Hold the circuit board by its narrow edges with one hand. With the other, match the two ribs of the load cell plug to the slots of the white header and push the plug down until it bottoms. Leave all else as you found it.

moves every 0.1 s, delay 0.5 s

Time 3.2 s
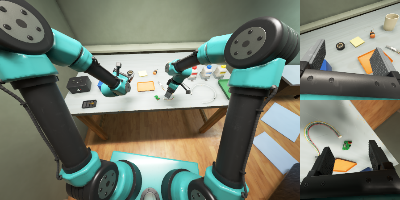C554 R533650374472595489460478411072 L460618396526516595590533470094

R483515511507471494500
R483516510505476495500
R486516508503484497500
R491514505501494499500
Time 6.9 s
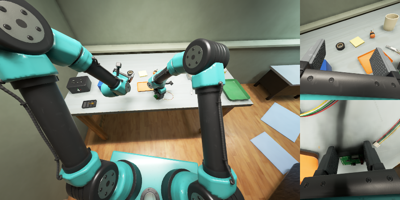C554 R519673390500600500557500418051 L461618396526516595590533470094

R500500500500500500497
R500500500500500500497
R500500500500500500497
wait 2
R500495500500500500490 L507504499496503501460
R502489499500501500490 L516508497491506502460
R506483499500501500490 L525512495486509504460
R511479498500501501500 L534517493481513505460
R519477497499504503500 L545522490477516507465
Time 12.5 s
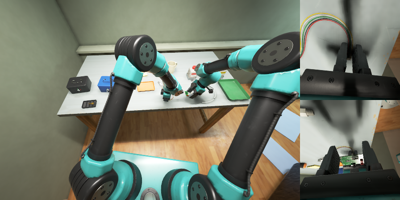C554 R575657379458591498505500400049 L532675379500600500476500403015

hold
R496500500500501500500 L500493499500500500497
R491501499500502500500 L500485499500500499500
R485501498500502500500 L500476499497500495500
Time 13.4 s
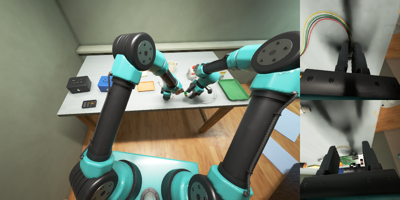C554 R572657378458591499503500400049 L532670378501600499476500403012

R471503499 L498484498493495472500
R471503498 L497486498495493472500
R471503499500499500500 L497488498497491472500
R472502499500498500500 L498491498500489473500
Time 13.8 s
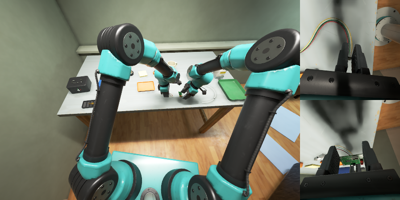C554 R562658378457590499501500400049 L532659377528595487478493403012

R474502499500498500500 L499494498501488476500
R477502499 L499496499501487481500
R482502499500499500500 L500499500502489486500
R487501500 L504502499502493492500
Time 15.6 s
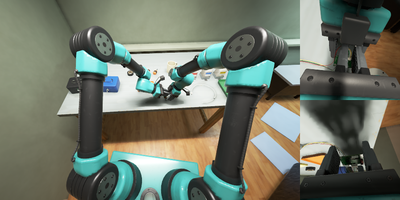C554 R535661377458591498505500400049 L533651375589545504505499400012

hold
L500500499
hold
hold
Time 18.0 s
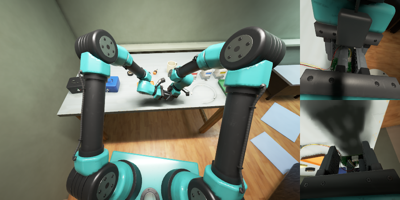C554 R534662377459591498505500400049 L535655374590543503504499400011

L499502500
L500500500
L501498500
L502497501
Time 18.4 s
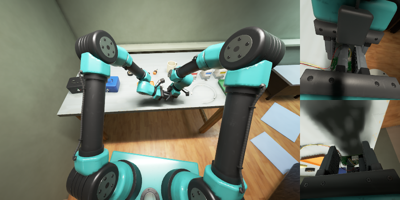C554 R534662377459591498505500400049 L534655374590543503504499400011

L502497501
L501497500
L501498500
hold
hold
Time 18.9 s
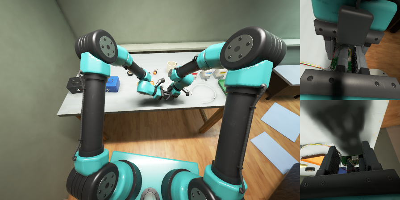C554 R535661377458591498505500400049 L535655374590544503504499400011

L500500501
L500501501500500500510
L499501501500500500504
hold
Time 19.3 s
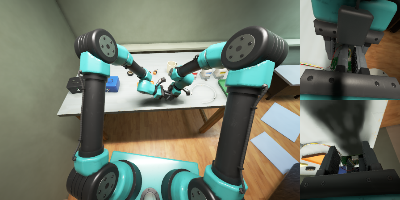C554 R535660377458591498505500400049 L535654374590544503504499400011

L500500500
hold
L497499500
L493497500
L488493500
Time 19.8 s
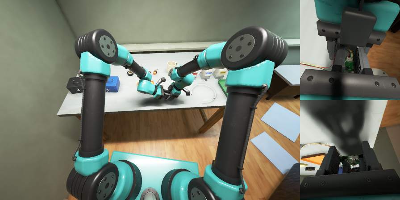C554 R535661377458591498505500400049 L535654375590544503504499400018

R501500500 L483490499
R505501501 L477488499
R509501503500500498500 L472486499
R510502504500500495500 L470486498499500504500
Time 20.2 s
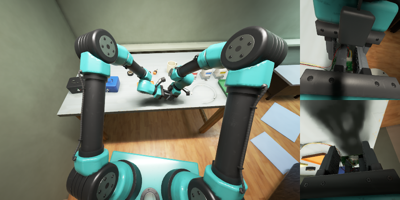C554 R535661377458591498504500400049 L535654375590544503504499400015

R509503503499500491500 L471487498499500508500
R508505502499500487500 L475490498498501512500
R506506503500500484500 L479494499498502515500
R504507503501500483500 L483495499499501516500
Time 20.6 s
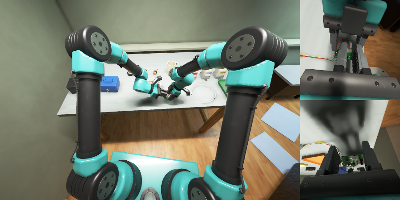C554 R536661377458591498505500400049 L527650374590544503504499400015

R502509503501500483500 L485496500500500516500
R501511503502500486500 L489497500500500514500
R501514502503500488500 L492498500501499512500
R500516501502500493500 L495499500501499509500
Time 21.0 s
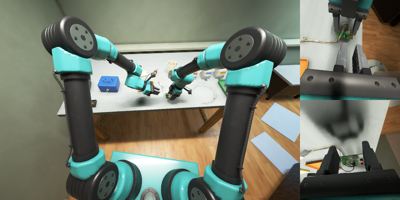C554 R540662378470595497505498400049 L515644374585553502504498400015

R499515501 L497499500501499507500
R500512500 L499500500
R500507500
hold
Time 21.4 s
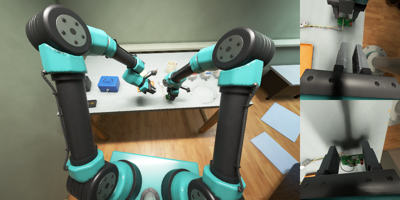C554 R541666380493600498504499400049 L508642373571571500503497400015

hold
R500500500
hold
hold
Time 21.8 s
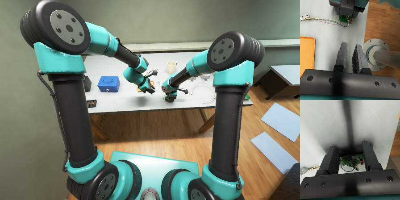C554 R541672380499600500504500400049 L506642373563577502504499400015

hold
R500501500500500499510
R500501500500500499509
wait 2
R500499500
R501494500
R501487500
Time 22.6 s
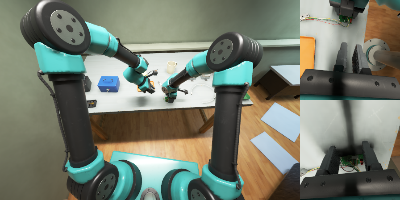C554 R541673380500600500504500400049 L506642373563578502504499400015

R503479499
R506473498
R511469497505499498500
R516468496510499496500
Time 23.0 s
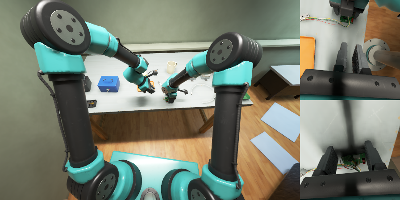C554 R541673380500600500504500400058 L506642373563578502504499400015

R518472497514499497500
R517477498515499498500
R514483497514500500500
R510488498511500502500
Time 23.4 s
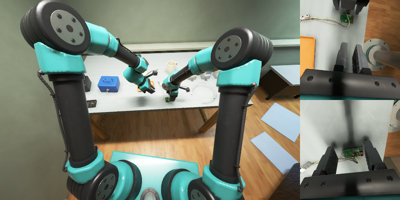C554 R543665380500600500504500400058 L506642373563578502504499400015

R508492499509500504500
R505495499506500504500
R503497499503500502500
hold
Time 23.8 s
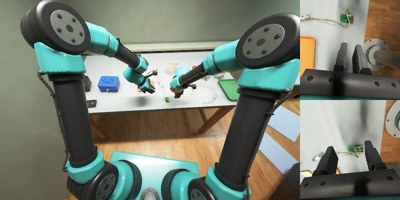C554 R550652379505598519506519402058 L506642373563578502504499400015

R500500500
hold
hold
hold
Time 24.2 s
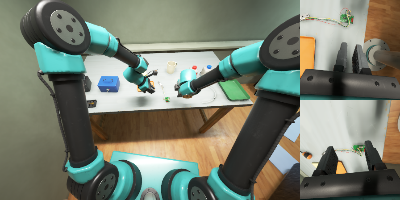C554 R553648378501595533505532406058 L506642373563578502504499400015

hold
hold
hold
hold
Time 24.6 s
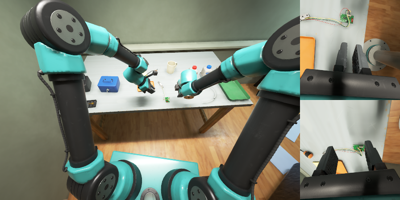C554 R554648378501594533505533406058 L506642373563578502504499400015

hold
hold
hold
hold
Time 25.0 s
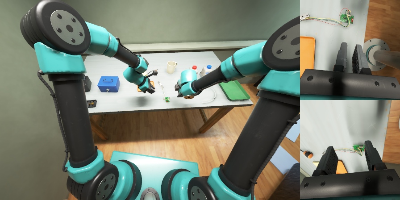C554 R554648378501594533505533406058 L506642373563578502504499400015

done
